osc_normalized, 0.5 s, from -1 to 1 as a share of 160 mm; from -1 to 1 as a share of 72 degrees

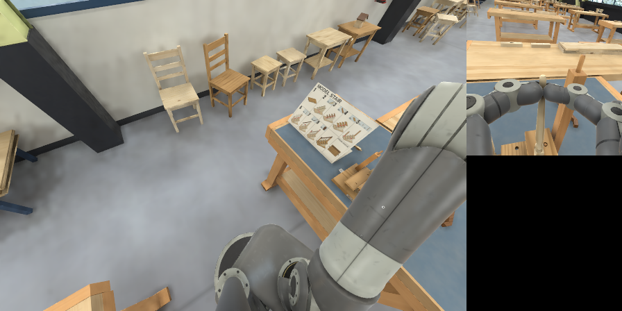R 685 -258 368, 79 -60 -10, -60 -80 8, 0, tips 0 -14 158, 30 100 174, 0 9 160, -30 101 174. Base. Camera -6 200 866, 42 33 -84, 62 -78 0

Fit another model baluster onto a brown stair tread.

[0.236, 0.053, -0.279, 0.008, -0.082, 0.018, 1.00, 0.000, 0.000, 0.000, 0.000, 0.000, 0.000, 0.000, 0.000, 0.000, 0.000, 0.000, 0.000, 0.000, 0.000, 0.000]
